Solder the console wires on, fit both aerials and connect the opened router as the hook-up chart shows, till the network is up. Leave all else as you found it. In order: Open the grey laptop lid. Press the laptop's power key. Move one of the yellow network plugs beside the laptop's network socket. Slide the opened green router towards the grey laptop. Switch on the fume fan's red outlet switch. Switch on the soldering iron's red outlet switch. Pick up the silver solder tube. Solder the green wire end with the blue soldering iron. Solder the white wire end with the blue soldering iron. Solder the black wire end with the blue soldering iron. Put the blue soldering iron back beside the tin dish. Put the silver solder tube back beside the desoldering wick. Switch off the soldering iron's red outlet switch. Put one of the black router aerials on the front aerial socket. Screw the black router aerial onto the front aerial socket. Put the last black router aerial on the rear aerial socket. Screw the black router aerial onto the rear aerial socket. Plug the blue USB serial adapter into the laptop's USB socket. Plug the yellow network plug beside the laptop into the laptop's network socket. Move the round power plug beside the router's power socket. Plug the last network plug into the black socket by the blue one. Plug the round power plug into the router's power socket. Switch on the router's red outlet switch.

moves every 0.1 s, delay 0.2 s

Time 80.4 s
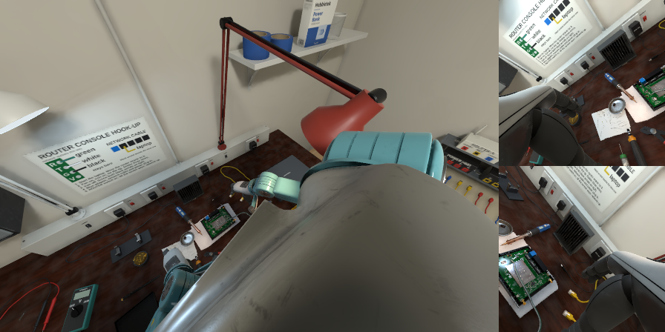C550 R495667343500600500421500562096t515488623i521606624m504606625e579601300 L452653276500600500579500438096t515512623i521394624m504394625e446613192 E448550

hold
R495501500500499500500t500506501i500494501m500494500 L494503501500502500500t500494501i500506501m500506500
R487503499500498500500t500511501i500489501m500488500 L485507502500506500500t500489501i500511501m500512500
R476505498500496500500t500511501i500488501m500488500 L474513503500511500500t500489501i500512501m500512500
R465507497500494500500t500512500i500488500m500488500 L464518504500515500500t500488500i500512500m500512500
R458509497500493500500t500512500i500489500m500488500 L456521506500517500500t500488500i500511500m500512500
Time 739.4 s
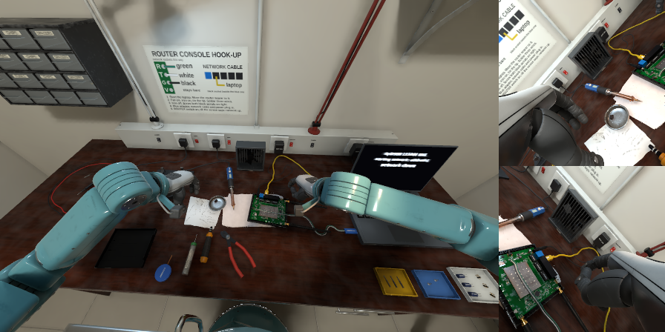C547 R538615319500600500489500599000t533578594i529610621m505540564e610572268 L454607316500600500477500403049t513486626i521423626m504422625e394594258 E503547

hold
hold
hold
hold
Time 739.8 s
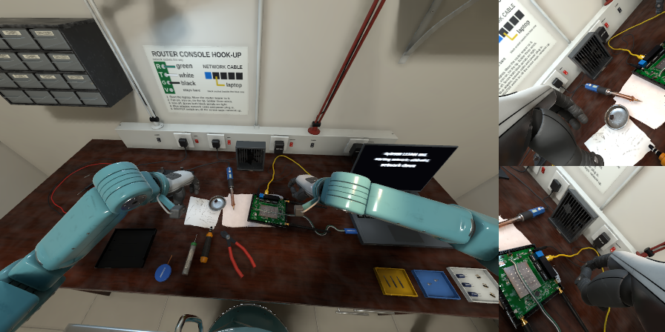C547 R538615319500600500489500599000t533578594i529610621m505540564e610572268 L454607316500600500477500403049t513486626i521423626m504422625e394594258 E503547

hold
hold
hold
hold
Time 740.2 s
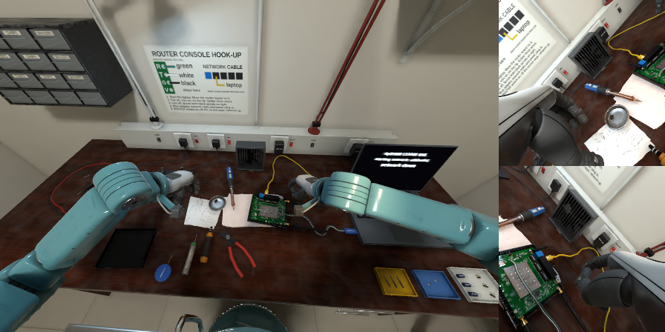C547 R538615319500600500489500599000t533578594i529610621m505540564e610572268 L454607316500600500477500403049t513486626i521423626m504422625e394594258 E503547

hold
hold
hold
hold
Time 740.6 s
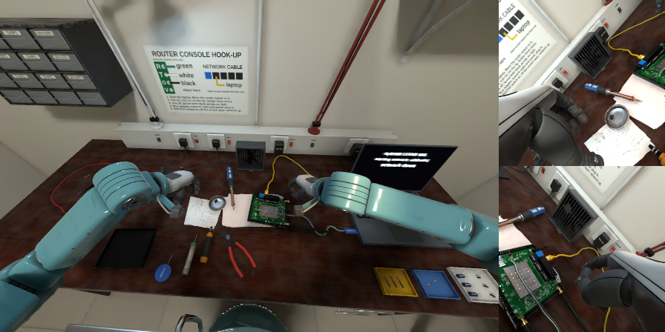C547 R538615319500600500489500599000t533578594i529610621m505540564e610572268 L454607316500600500477500403049t513486626i521423626m504422625e394594258 E503547

hold
hold
hold
hold
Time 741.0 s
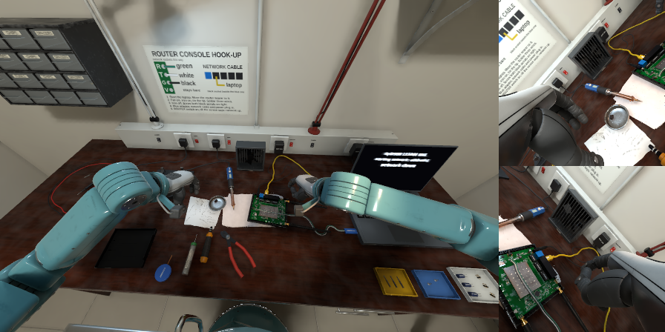C547 R538615319500600500489500599000t533578594i529610621m505540564e610572268 L454607316500600500477500403049t513486626i521423626m504422625e394594258 E503547

hold
hold
hold
hold
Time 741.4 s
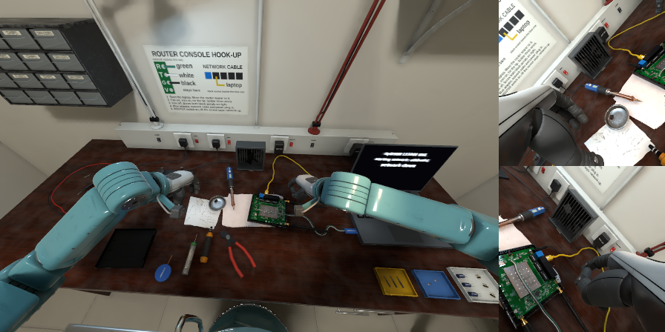C547 R538615319500600500489500599000t533578594i529610621m505540564e610572268 L454607316500600500477500403049t513486626i521423626m504422625e394594258 E503547

hold
hold
hold
hold
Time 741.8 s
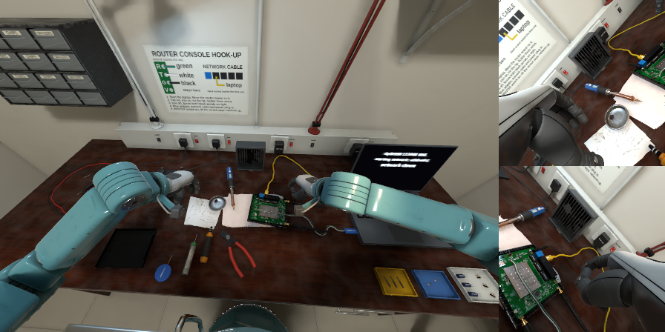C547 R538615319500600500489500599000t533578594i529610621m505540564e610572268 L454607316500600500477500403049t513486626i521423626m504422625e394594258 E503547

hold
hold
hold
hold
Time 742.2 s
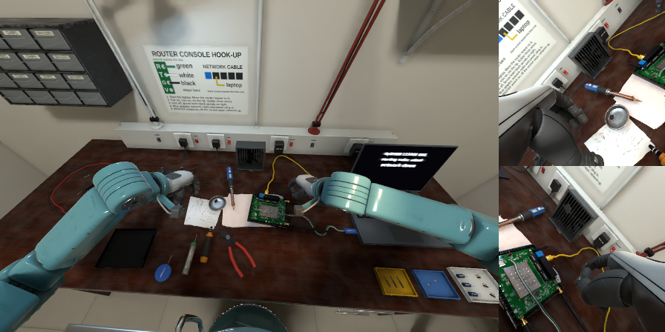C547 R538615319500600500489500599000t533578594i529610621m505540564e610572268 L454607316500600500477500403049t513486626i521423626m504422625e394594258 E503547

hold
hold
hold
hold
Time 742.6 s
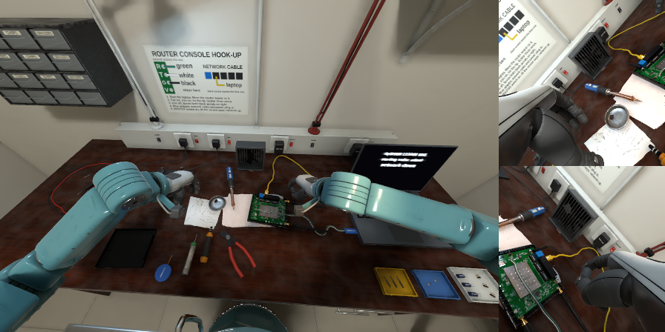C547 R538615319500600500489500599000t533578594i529610621m505540564e610572268 L454607316500600500477500403049t513486626i521423626m504422625e394594258 E503547

hold
hold
hold
hold
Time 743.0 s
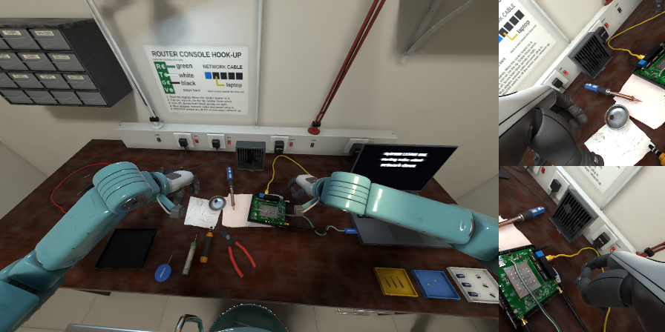C547 R538615319500600500489500599000t533578594i529610621m505540564e610572268 L454607316500600500477500403049t513486626i521423626m504422625e394594258 E503547

hold
hold
hold
hold
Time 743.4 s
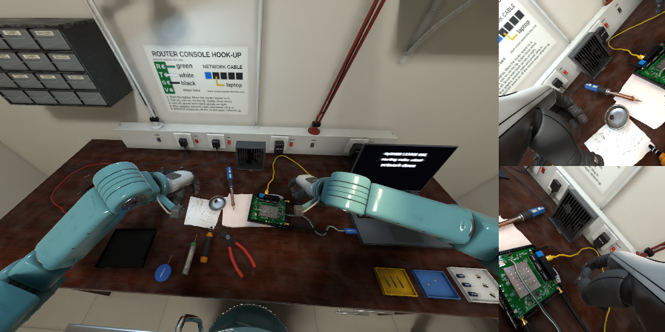C547 R538615319500600500489500599000t533578594i529610621m505540564e610572268 L454607316500600500477500403049t513486626i521423626m504422625e394594258 E503547

hold
hold
hold
hold
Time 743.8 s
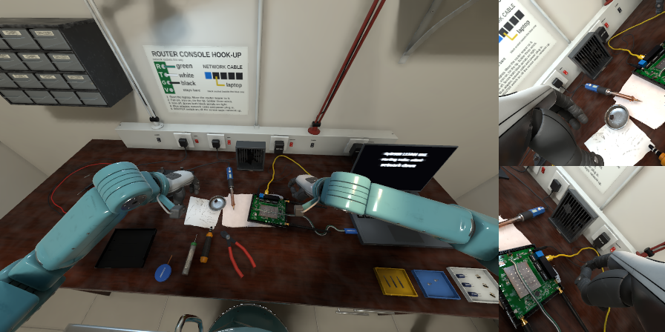C547 R538615319500600500489500599000t533578594i529610621m505540564e610572268 L454607316500600500477500403049t513486626i521423626m504422625e394594258 E503547

hold
hold
hold
hold
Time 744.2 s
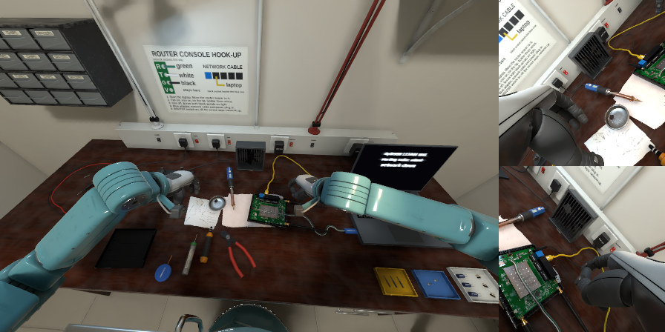C547 R538615319500600500489500599000t533578594i529610621m505540564e610572268 L454607316500600500477500403049t513486626i521423626m504422625e394594258 E503547

hold
hold
hold
hold
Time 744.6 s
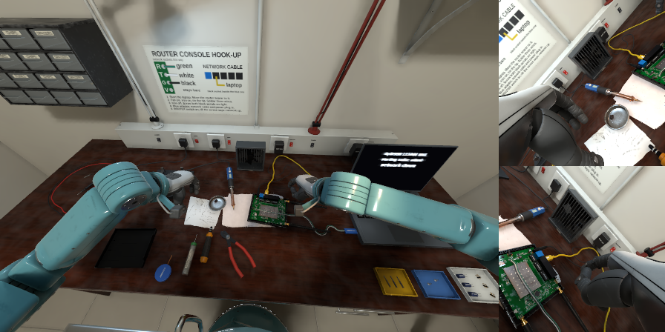C547 R538615319500600500489500599000t533578594i529610621m505540564e610572268 L454607316500600500477500403049t513486626i521423626m504422625e394594258 E503547

hold
hold
hold
hold
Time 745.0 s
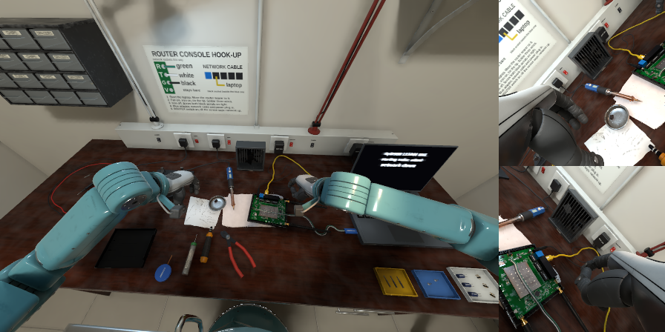C547 R538615319500600500489500599000t533578594i529610621m505540564e610572268 L454607316500600500477500403049t513486626i521423626m504422625e394594258 E503547

hold
hold
hold
hold
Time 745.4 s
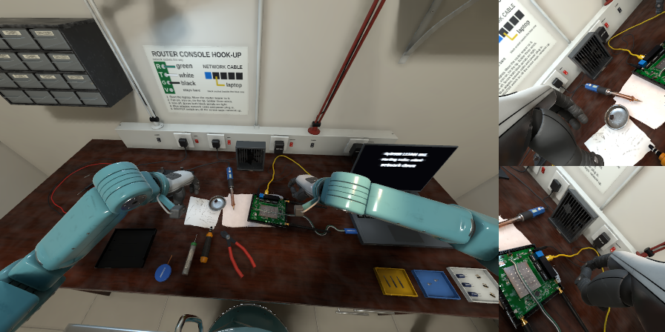C547 R538615319500600500489500599000t533578594i529610621m505540564e610572268 L454607316500600500477500403049t513486626i521423626m504422625e394594258 E503547

hold
hold
hold
hold
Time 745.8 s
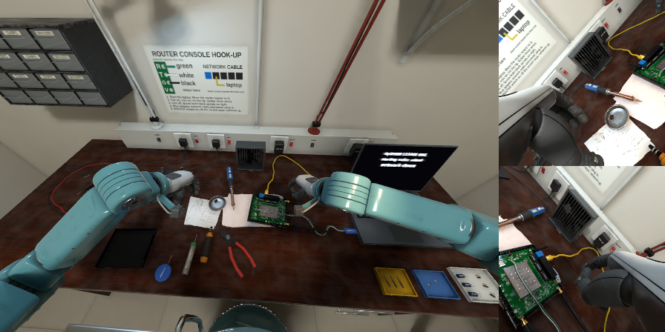C547 R538615319500600500489500599000t533578594i529610621m505540564e610572268 L454607316500600500477500403049t513486626i521423626m504422625e394594258 E503547

hold
hold
hold
hold
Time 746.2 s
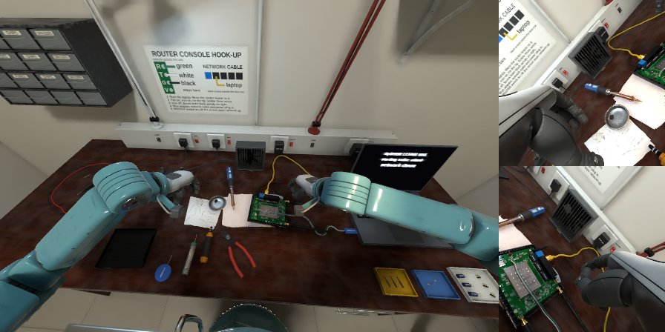C547 R538615319500600500489500599000t533578594i529610621m505540564e610572268 L454607316500600500477500403049t513486626i521423626m504422625e394594258 E503547

hold
hold
hold
hold
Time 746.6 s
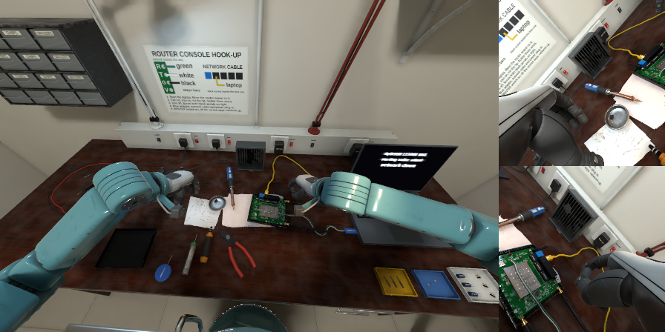C547 R538615319500600500489500599000t533578594i529610621m505540564e610572268 L454607316500600500477500403049t513486626i521423626m504422625e394594258 E503547

hold
hold
hold
hold
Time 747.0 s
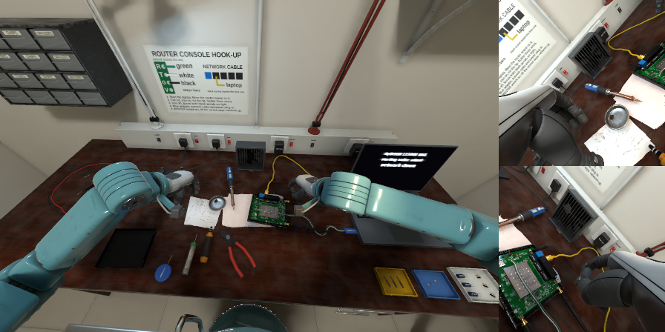C547 R538615319500600500489500599000t533578594i529610621m505540564e610572268 L454607316500600500477500403049t513486626i521423626m504422625e394594258 E503547

hold
hold
hold
hold
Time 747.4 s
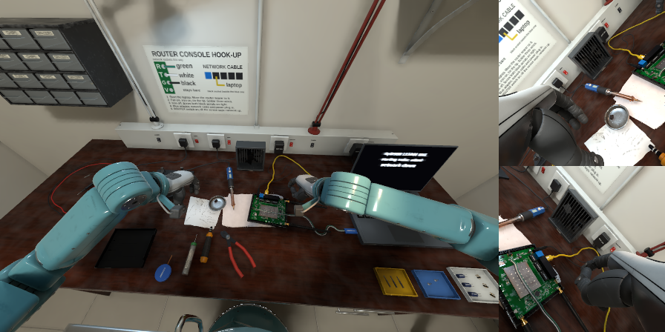C547 R538615319500600500489500599000t533578594i529610621m505540564e610572268 L454607316500600500477500403049t513486626i521423626m504422625e394594258 E503547

hold
hold
hold
hold
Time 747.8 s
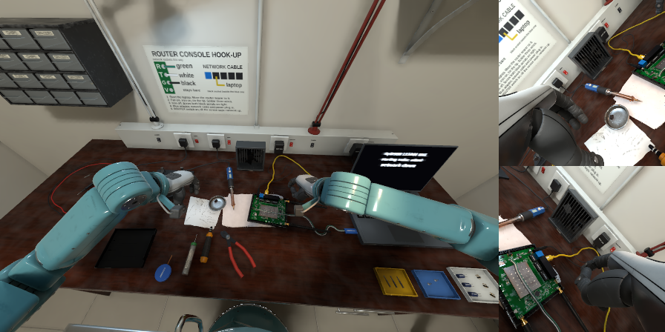C547 R538615319500600500489500599000t533578594i529610621m505540564e610572268 L454607316500600500477500403049t513486626i521423626m504422625e394594258 E503547

hold
hold
hold
hold
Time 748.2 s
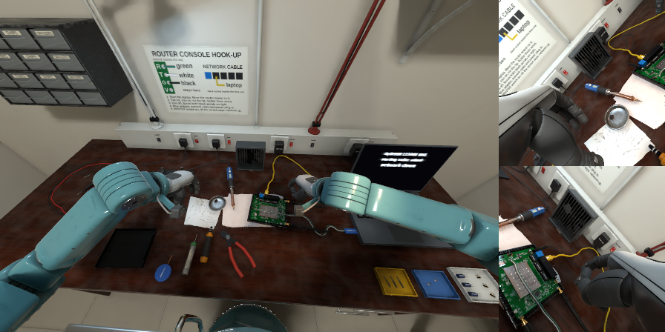C547 R538615319500600500489500599000t533578594i529610621m505540564e610572268 L454607316500600500477500403049t513486626i521423626m504422625e394594258 E503547

hold
hold
hold
hold
